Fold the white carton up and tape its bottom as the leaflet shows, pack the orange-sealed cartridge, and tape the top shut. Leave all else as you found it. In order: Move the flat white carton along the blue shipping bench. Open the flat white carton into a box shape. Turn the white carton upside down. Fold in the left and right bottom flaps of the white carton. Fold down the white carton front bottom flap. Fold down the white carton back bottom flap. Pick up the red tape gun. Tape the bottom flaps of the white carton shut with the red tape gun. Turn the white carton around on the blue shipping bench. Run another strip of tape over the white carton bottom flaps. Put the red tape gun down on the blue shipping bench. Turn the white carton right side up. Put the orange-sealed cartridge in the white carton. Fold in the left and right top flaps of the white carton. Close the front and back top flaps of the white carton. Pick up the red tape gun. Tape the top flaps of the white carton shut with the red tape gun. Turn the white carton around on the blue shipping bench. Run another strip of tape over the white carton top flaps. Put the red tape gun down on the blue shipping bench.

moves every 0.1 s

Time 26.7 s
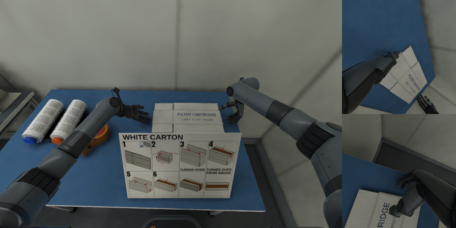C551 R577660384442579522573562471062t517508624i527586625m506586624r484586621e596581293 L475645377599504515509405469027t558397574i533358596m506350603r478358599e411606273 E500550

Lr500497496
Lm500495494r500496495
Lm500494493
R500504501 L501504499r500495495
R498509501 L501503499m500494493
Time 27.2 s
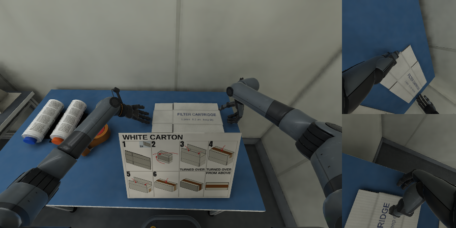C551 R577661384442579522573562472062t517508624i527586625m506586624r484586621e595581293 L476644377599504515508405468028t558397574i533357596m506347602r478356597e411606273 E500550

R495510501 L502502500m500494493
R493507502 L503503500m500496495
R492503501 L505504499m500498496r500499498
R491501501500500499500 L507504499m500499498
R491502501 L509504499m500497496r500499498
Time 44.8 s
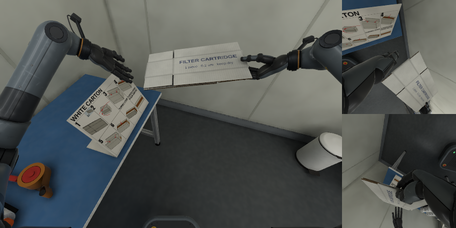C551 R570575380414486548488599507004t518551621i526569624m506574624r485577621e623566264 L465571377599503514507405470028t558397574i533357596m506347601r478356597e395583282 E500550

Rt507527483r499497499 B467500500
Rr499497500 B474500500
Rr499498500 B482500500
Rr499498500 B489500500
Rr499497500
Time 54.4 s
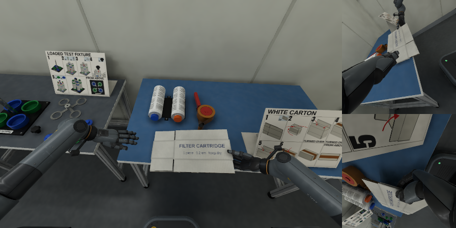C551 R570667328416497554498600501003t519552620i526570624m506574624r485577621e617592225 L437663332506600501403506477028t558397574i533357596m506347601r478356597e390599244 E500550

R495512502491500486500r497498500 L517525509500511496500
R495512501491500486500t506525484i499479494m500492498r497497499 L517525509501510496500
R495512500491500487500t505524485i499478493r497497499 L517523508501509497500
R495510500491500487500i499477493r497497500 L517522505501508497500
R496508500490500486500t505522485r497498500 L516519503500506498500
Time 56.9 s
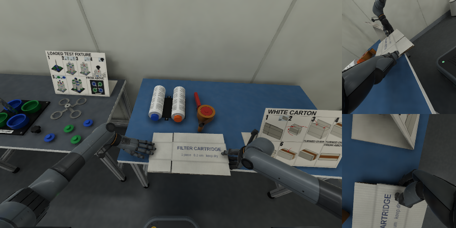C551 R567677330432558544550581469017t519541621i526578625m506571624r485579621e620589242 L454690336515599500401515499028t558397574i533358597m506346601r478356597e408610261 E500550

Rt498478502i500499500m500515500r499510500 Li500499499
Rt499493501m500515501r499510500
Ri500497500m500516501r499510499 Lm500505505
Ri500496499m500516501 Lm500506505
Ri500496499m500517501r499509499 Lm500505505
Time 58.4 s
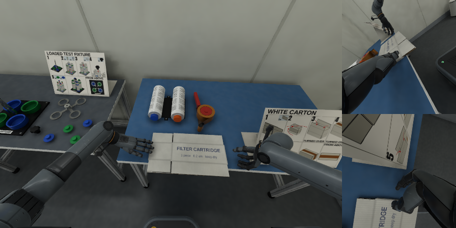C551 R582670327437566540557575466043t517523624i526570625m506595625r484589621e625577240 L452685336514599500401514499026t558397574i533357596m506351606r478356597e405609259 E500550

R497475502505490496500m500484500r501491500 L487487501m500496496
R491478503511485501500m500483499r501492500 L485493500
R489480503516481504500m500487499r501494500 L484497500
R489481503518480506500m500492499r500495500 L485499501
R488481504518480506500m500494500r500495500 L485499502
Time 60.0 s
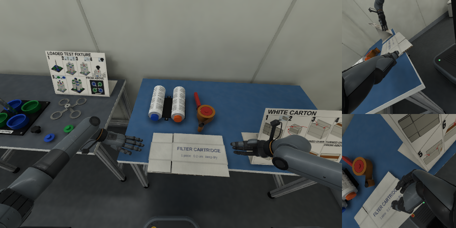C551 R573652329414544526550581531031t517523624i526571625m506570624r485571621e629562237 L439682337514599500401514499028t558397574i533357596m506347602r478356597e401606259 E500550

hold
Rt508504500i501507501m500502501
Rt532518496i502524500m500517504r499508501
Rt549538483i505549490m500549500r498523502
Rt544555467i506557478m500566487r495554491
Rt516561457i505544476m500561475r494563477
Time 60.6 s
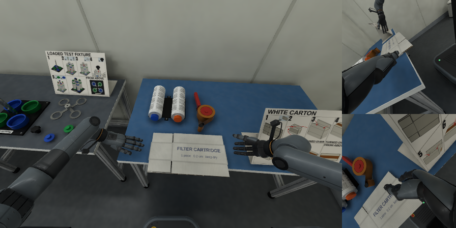C551 R573652329414544526550581530044t566555610i530616618m506615626r483596623e629562237 L439682337514599500401514499028t558397574i533357596m506347602r478356597e401606259 E500550

Rt494546465i503522484m500536477
Ri501509492
Rt491509494i501506494m500506494r499507492
R499500500t495504498m500503497
R489508500500499500500t496503499 L501506497
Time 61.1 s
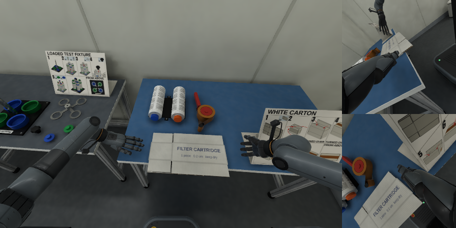C551 R573652330414544526550581530029t561601575i533642598m506652602r478643598e629562237 L439682337514599500401514499028t558397574i533357596m506347602r478356597e401606259 E500550

R476518501r500501499 L502515493500499500500
R477520501500499500500t499501499 L502517493
R486516501t499500500 L501514496
R494512500t501500500 L501511499
R498510500t499500500 L501510500
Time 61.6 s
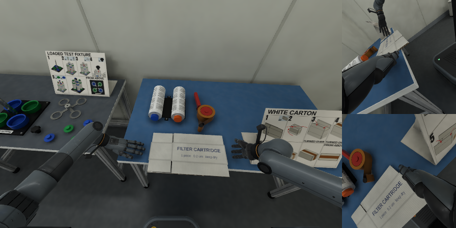C551 R564660330413544525550581531028t558603574i533642597m506653602r478644597e626575237 L440690335514599500401514498028t558397574i533357596m506347602r478356597e403608259 E500550

R499509500 L500509500
R499509500 L500509499
R499507499 L501506499
hold
hold
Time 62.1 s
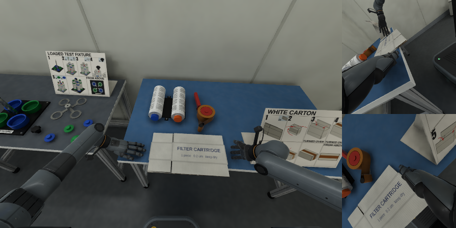C551 R564663331414545525551580532028t558603574i533642597m506653602r478643598e625579238 L440693335515599500401515498029t558397574i533357596m506346599r478356597e405609260 E500550

R500504499499500502500 Lm500502503
Rr500501500 Lm500503503
Lm500503504
Rr500502498 Lm500503503
R496503499r500503496 L505500500m500503504
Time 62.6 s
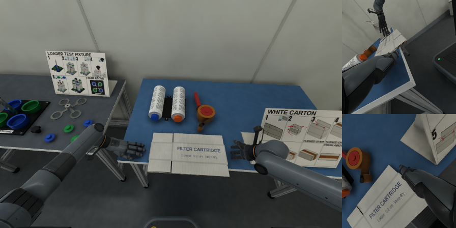C551 R564663330414546524551580532028t558603574i533642597m506653602r478643599e625579238 L440693335515599500401515498029t558397574i533357596m506345600r478356597e405609260 E500550

R492502500r500502497 L511498500
R487501500 L511498500m500503504
R484501500r500501498 L507499500
R486499500500500505500
R491497500500500507500 Lm500503503
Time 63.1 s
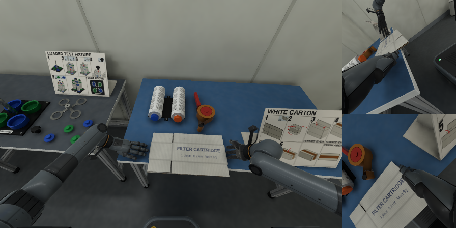C551 R558663331413544524550581531028t558603574i533642597m506653602r478644598e623582237 L444692335514599500401514498028t558397574i533357596m506348603r478356597e405609259 E500550

R499493500501500511500
R508489499501500516500 Lm500503502
R513488500501500518500r500502497e507481502 Lm500501501
R513489500501501518500r500501497e500501491 Lm500501500
R512490499501500518500r500501497e494517482
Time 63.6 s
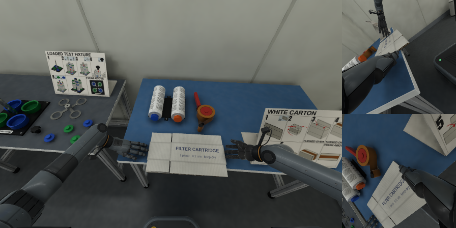C551 R562657330405519525527591532028t558603574i533642597m506653601r478644598e625576237 L444692335515599500401515498028t558397574i533357596m506348602r478356597e405609259 E500550

R512490498502499518500r500501496
R512492498502500519500r500500499 L500500500m500503503
R512494499501500519500r500501499 Lm500502503
R508495500501499516500r500500501
R500497500502499511500r500500501 Lm500502503
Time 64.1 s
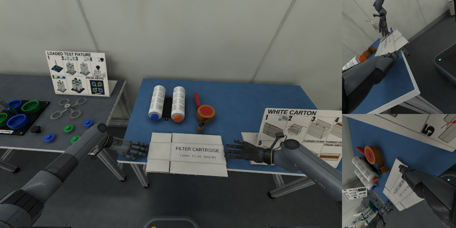C551 R568652330404486525495594534028t558603574i533642597m506653601r478645596e619590230 L444692335514599500401514498028t558397574i533357596m506348602r478356597e405609259 E500550

R492497501501500505500 Lm500501501
R487497501500500498500 Lm500500501
R484496501499500491500r500501498 Lm500500501
R483495501498500485500 Lm500500501
R483495501498500482500
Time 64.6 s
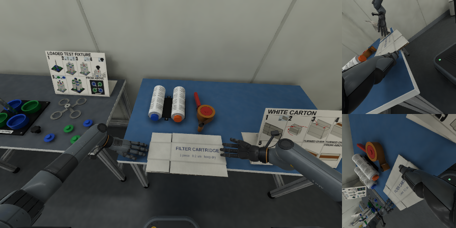C551 R561650330403494525503594534028t558603574i533642597m506653601r478644598e622585231 L444692335514599500401514498028t558397574i533357596m506347602r478356597e405609259 E500550

R483496501498500481500r500501498
R484497502499500482500r500501498 Lm500500499
R485498501499500483500r500502497 Lm500501500
R487498501499501486500 Lm500500499
R492498501500501492500r500503497 Lm500499498
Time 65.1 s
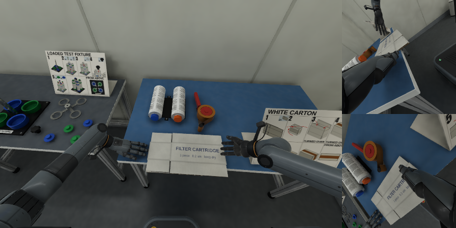C551 R553650331406526524533589532028t558603574i533642597m506653601r478642600e627571240 L444692335515599500401515498028t558397574i533357596m506348603r478356597e405609259 E500550

L500501500500499501500m500499498
Rr500503497 L500501500m500499497
Rr500502497 Lm500499497
Lm500499496
Lm500498496
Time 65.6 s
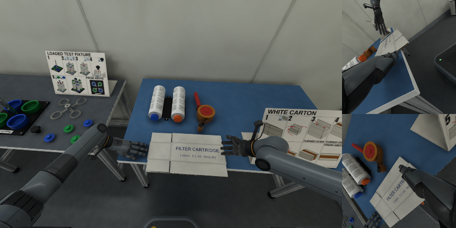C551 R552650331407528525535588532028t558603574i533642597m506653601r478644598e627572240 L444692335514599500401514497028t558397574i533357596m506347602r478356597e405609259 E500550

R501500501r500501498 Lm500498495
Lm500499497
Lm500501502
Lm500501502
Lm500501503
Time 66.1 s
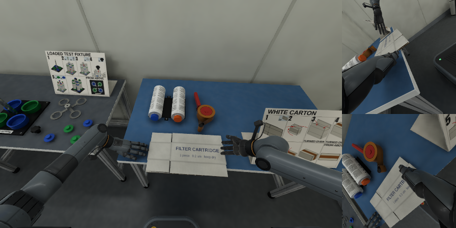C551 R552650331407527525535588532028t558603574i533642597m506653601r478642600e627572240 L444692335514599500401514497029t558397574i533357596m506346600r478356597e405609259 E500550

hold
R510506499499500496500
R525515498499500491500
R526520498499500490500r500503497 Lm500501501
R516522498500500492500 L500501500
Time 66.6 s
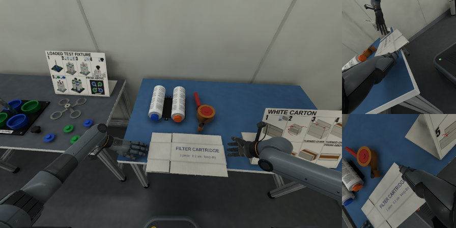C551 R560655330410537524544584531028t558603574i533642597m506653601r478642600e627571239 L444692335514599500401514497029t558397574i533357596m506347601r478356597e405609259 E500550

R504521499500500494500r500503497 L500502500
R496519500499500495500r500502497 L500503500m500501502
R491513501 Lm500502502
R487507501
R484505501r500500499 Lm500501501
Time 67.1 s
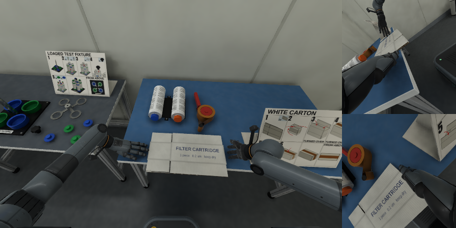C551 R559663331414545524551580531028t558603574i533642597m506653601r478645596e624580239 L444692335514599501401514497029t558397574i533357596m506346600r478356597e406609259 E500550

R482504501500500502500 Lm500503503
R485504500
R490503500 Lm500503504
R494503499 Lm500503504
Rr500499501 Lm500504505
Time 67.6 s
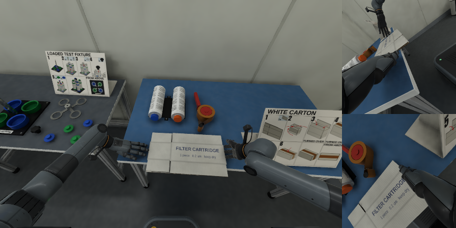C551 R554664331415547524553579531028t558603574i533642597m506654600r478646595e622584239 L444692335515599500401515497029t558397574i533357596m506346600r478356597e405609259 E500550

Rr500499500
R499499499500500509500m500498502r500498501
R504494498501500517500r500498500
R507491498501500520500r500499500 Lm500504505
R509491499501500519500m500497503r500499499
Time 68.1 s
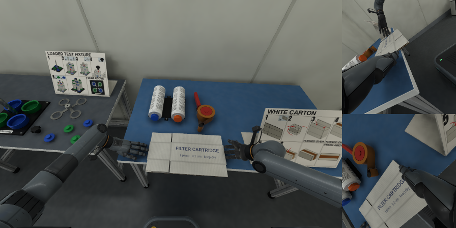C551 R557660331408531524538587532029t558603574i533642597m506655599r478646594e625577240 L444692335515599501401515497029t558397574i533357596m506346601r478356597e405609259 E500550

R510491500501501518500m500497504r500499499
R509490500501501517500r500497502 Lm500503503
R508490500502500518500
R508490499502499520500m500495506r500497504
R508491498502499520500 Lm500504504
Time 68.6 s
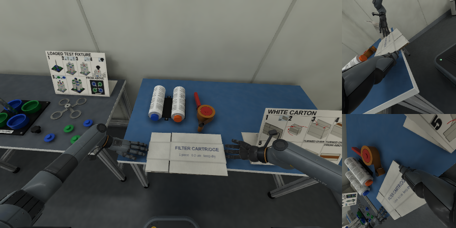C551 R564655331403501526510594534029t558603574i533642597m506656598r478646592e625578237 L443692335515599501401515497028t558397574i533357596m506347601r478356597e405609259 E500550

R506494499501499519500m500494507r500497505 Lm500504504
R502496500501499518500r501496506 Lm500504504
R493496500501499513500m500493508
R485496500r501495507
R479495500499499502500m500492509r501492509 Lm500503503
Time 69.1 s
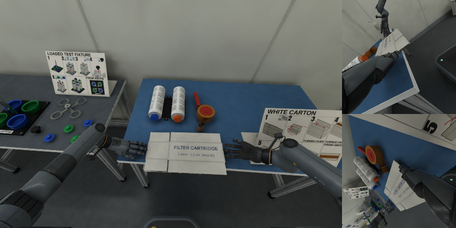C551 R566653331404487526497594535030t558603574i533642597m506656597r478648591e621586233 L443691335517599501401517496027t558397574i533357596m506350604r478356597e405609259 E500550

R474494501499499497500m500491510r501492510
R472494501498498493500m500490511
R470494501498498491500m500489512r501491511
R471495502498499490500 Lm500500501
R473496502498499490500m500488513r501490512 Lm500499500
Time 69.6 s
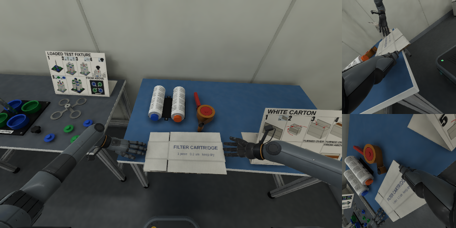C551 R558651331404515526523591533029t558603574i533642597m506656598r478647593e627569242 L442691335517598501402518496027t558397574i533357596m506350605r478356597e405609259 E500550

R476498502498499493500m500488513r501490512 Lm500499499
R475498501499499495500m500488513r501491510 Lm500498498
R475498499499500496500m500488513r501490511 Lm500498498
R478497499500500499500 Lm500497497
Rm500487513r501489511
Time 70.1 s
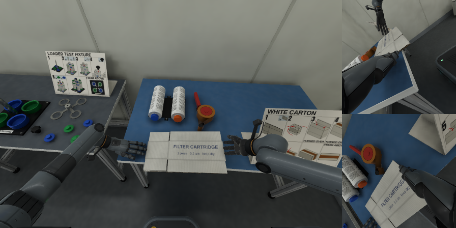C551 R553651332409534525541586532029t558603574i533642597m506655600r478646595e627567245 L442692335517599501402517496027t558397574i533357596m506350605r478356597e405609259 E500550

Rm500488512
Rr501489511
Rm500487512r501489512
R485498499m500487513 L507505499m500497496
R483497499r501488512
R482496500501499509500m500486513r501489512 L507506499m500496495
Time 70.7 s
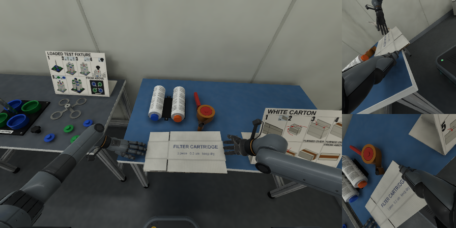C551 R553651332410534525541585532028t558603574i533642597m506654600r478646595e627568244 L442692335517598501402517496027t558397574i533357596m506349604r478356597e405609259 E500550

R481496500501499510500r502487513 Lm500495494
R480496500500499511500m500485514r502487513 L508506499
R479495500r502488513 L508507499
Rr502486514 Lm500496495
R479497499501499511500r502485515
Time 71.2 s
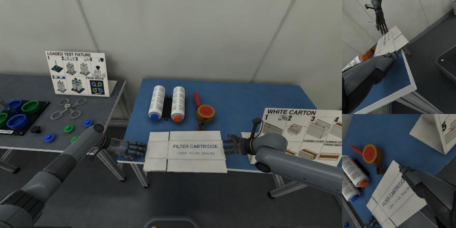C551 R552649332409534525541586531029t558603574i533642597m506655598r478648593e627567245 L441693335518598501402518495028t558397574i533357596m506347601r478356597e405609259 E500550

Rm500484516 L509505500
Rr502483517
Rm500483517
R477499499500498508500r502482517 Lm500497497
R474500499500498504500m500482517r502481518
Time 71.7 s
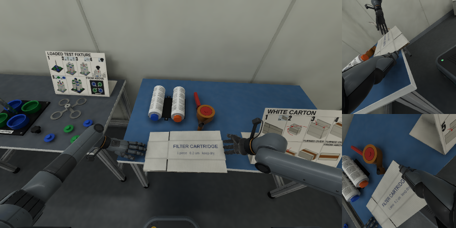C551 R552649332410535526542585531029t558603574i533642597m506655598r478647593e627568244 L441693335518598501402518496028t558397574i533357596m506347601r478356597e405609259 E500550

R472501500500499502500m500481518
R472501500499499501500m500481518r502481518 Lm500497496
R472501500499499501500m500481518 Lm500496495
R473503501500498501500m500480519r502480518
R475504501500498501500r502481516
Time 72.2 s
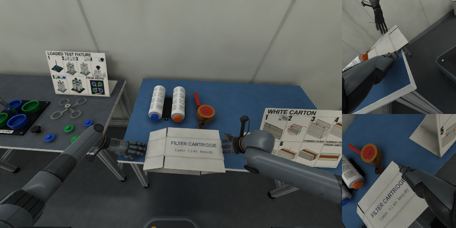C551 R547651332417549525555578530027t558603574i533642597m506652603r478643598e625576246 L442693335518598501402518495029t558397574i533357596m506347601r478356597e405609260 E500550

R477505501500499501500 Lm500496495
R478506501499499501500m500484514r502483514 Lm500496494
R478507501499499500500
R480507501500499503500m500485513 Lm500497496
R483505500500499507500r502485513 Lm500496495
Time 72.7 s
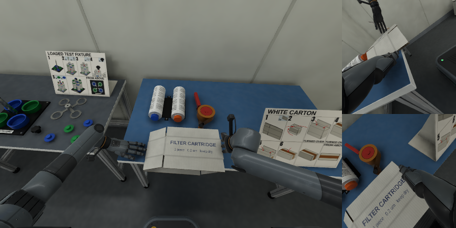C551 R544652332428565525569566529026t558603574i533642597m506650605r478641600e622583250 L442693335518598501402518495029t558397574i533357596m506347602r478356597e406609260 E500550

R485504500m500486512r502485513 Lm500497496
Rr502486512 Lm500497494
Rm500486512r502488511 Lm500496494
R482499501m500487511 Lm500497495
R475491501500499509500r501489511 Lm500498496
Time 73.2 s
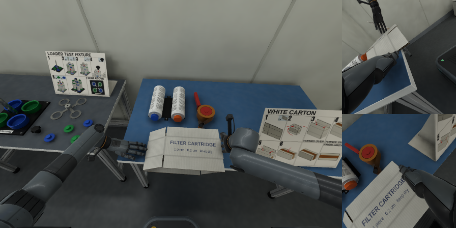C551 R543652332428565524569566529027t558603574i533642597m506651603r478643599e621583250 L442693335518598501402518496030t558397574i533357596m506345598r478356597e405609260 E500550

R467490502500499505500m500488511r501489511e492511511 Lm500501500
R460496502499499501500m500488511e485520519
R456502503499499499500r502489511e478527523 Lm500502503
R454506503499499499500e472532521 Lm500502504
R453511503499499500500r502487513e465537515 Lm500502504
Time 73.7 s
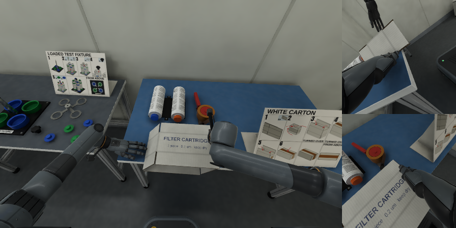C551 R530647334440576524580553529029t558603574i533642597m506656598r478648593e612592264 L442692336519598502402519496030t558397574i533357596m506344596r478356597e406609260 E500550

R454517503498498501500e462537510 Lm500502504
R508502502500500503500r502484517e509492495 L501502502500500500500m500503504
Rm500483518 Lm500503504
Rm500490509r500497503 L502499503
R501499499m500496503r500504496 L504498500m500502502
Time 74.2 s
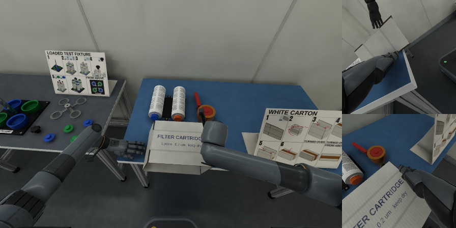C551 R528648333444579524582549528023t558603574i533642597m506642612r479635607e609594264 L441692335521598502402522495029t558397574i533357596m506347601r478356597e405609258 E500550

Rm500499501r499506494 Lm500502503
R496500500m500499500r499507493 L499502499
Rm500502498r499506494
Rm500502498 Lm500500501
R499500500500500501500m500504497 L501501500500501502500
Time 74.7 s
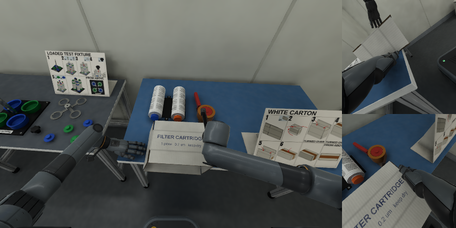C551 R528647333442578524581551529024t558603574i533642597m506645609r478644598e610594264 L442692335520598502402520495028t558397574i533357596m506348603r478356597e405609259 E500550

R492499498499499502500m500501500e494510495 L502502500499501503500m500500499
R487498498499499504500m500501500e490516493 L503503499499502504500m500499499
R484498498500499504500i500500499m500499501 L505503499499502505500m500499499
R484499499500499504500 L505504499499502505500m500501501
R483500500499499504500m500498502 L505503500500502504500m500503503
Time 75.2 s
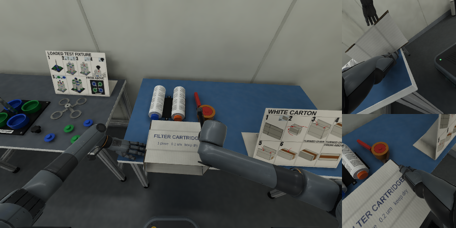C551 R522646333438575523578555530027t558603574i533643596m506651604r478644597e607599263 L443693335515599500401515497029t558397574i533357596m506345599r478356597e406609260 E500550

R482500501499500504500i500499501m500499500 L504503499m500503503
R481499501500500503500i500500501m500500499 L503504499499501503500
R479500502e482514503 Lm500503503
R478504502500500498500i500499502m500500501e475518505
R477509502499500495500r500501499
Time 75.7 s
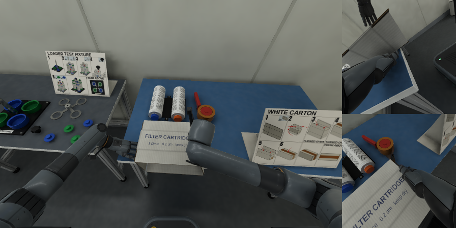C551 R511646333437575523577556529028t558603574i533643596m506653601r478645597e597606266 L443693335515599500401515498029t558397574i533357596m506346599r478356597e406609260 E500550

R476512503499500492500i500499500m500498503 Lm500503504
R476514503499500490500m500498502r500500499 Lm500503504
R476517502499500489500m500499501r500500499
R476520502499500487500m500498502 Lm500504505
R477522502499500486500i500501500m500497503r500498502 Lr500501501
